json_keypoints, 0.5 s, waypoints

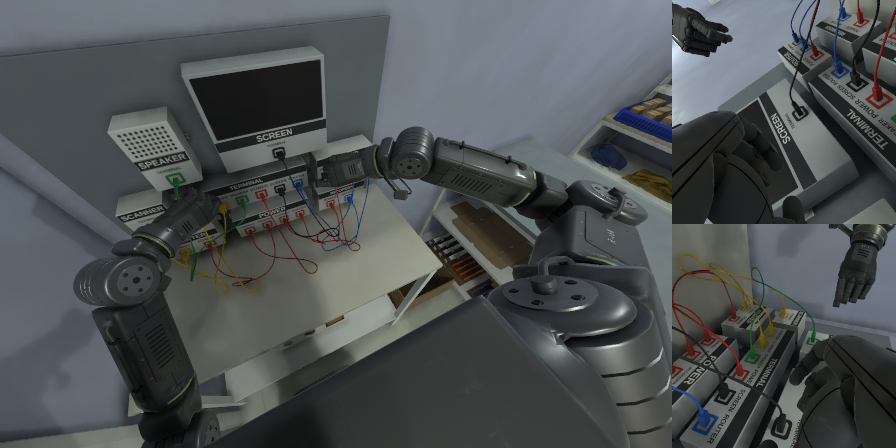R 504 -203 1220, 78 -1 -62, 1 100 0, 33, tips 13 8 92, 13 71 93, 6 37 62, -8 34 55, -17 33 50. L 539 97 1239, 98 5 -18, -5 100 0, 14, tips 14 -21 90, 14 -58 91, 5 -37 62, -8 -34 55, -18 -33 50. Base. Head -25 52. Camera 121 -33 1575, 56 -26 -79, -42 -91 0
{"right": {"points": [410.2, -202.6, 1294.4, 504.0, -230.0, 1219.9, 504.4, -176.6, 1219.8], "thumb": [13.0, 7.9, 91.9], "index": [12.9, 70.8, 92.7], "middle": [5.6, 36.8, 61.8], "ring": [-8.0, 33.7, 55.4], "little": [-17.5, 33.2, 50.5]}, "left": {"points": [421.3, 90.4, 1260.3, 538.4, 113.5, 1239.1, 540.2, 79.6, 1239.1], "thumb": [14.1, -20.8, 90.4], "index": [14.1, -58.1, 91.4], "middle": [5.2, -36.6, 62.2], "ring": [-8.1, -34.0, 55.0], "little": [-17.9, -32.9, 49.9]}, "base": [0.0, 0.0, 0.000], "head": [-0.434, 0.908]}

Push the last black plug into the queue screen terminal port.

{"right": {"points": [406.0, -211.6, 1373.7, 499.9, -238.9, 1299.2, 500.3, -185.6, 1299.2], "thumb": [12.3, 8.5, 91.6], "index": [12.7, 70.7, 91.9], "middle": [5.6, 36.9, 61.7], "little": [-17.3, 33.2, 50.7]}, "left": {"points": [421.3, 90.5, 1260.4, 538.3, 113.7, 1239.1, 540.1, 79.5, 1239.2], "thumb": [13.7, -21.2, 90.0], "index": [14.1, -57.9, 91.3], "middle": [5.2, -36.6, 62.4], "ring": [-8.1, -34.8, 54.2], "little": [-17.8, -32.9, 50.0]}}
